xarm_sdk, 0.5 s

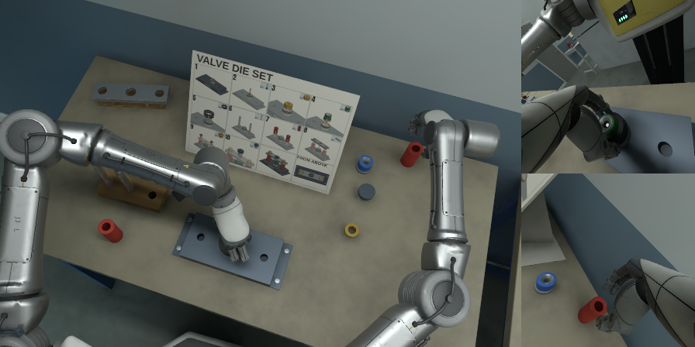R 826 -449 108, 0 0 -100, 90 44 0, 49, tips 13 18 134, 26 83 136, 7 83 136, -11 43 71. L 453 -48 74, 1 0 -100, 75 67 1, 51, tips 13 -17 134, 26 -85 135, 7 -84 135, -10 -44 65. Base. Camera 174 -202 1157, 40 11 -91, 26 -97 -1
right.set_servo_cartesian([826.0, -449.5, 107.8, -180.0, -0.1, 116.4])
right.set_gripper_position(402)
right.move_thumb(13.3, 18.1, 133.9)
right.move_index(25.7, 83.2, 135.6)
right.move_middle(6.8, 83.4, 135.5)
right.move_ring(-11.0, 43.5, 71.5)
left.set_servo_cartesian([453.5, -48.2, 73.6, 179.5, 0.3, 131.7])
left.set_gripper_position(419)
left.move_thumb(13.1, -17.3, 134.0)
left.move_index(25.8, -85.4, 135.2)
left.move_middle(6.9, -84.0, 135.1)
left.move_ring(-10.4, -43.5, 65.3)
base.move(0.0, 0.0, 0.0)

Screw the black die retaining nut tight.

right.set_servo_cartesian([825.6, -449.8, 108.3, -180.0, -0.1, 116.4])
right.set_gripper_position(400)
right.move_thumb(13.4, 17.8, 133.9)
right.move_index(25.7, 83.4, 135.6)
right.move_middle(6.8, 83.5, 135.5)
right.move_ring(-11.0, 43.3, 70.9)
left.set_servo_cartesian([453.1, -47.9, 73.7, 179.8, -0.2, 79.9])
left.set_gripper_position(296)
left.move_thumb(14.9, -47.9, 126.7)
left.move_index(23.7, -67.9, 132.0)
left.move_middle(6.8, -67.3, 130.5)
left.move_ring(-11.5, -45.6, 60.4)
base.move(0.0, 0.2, 0.0)
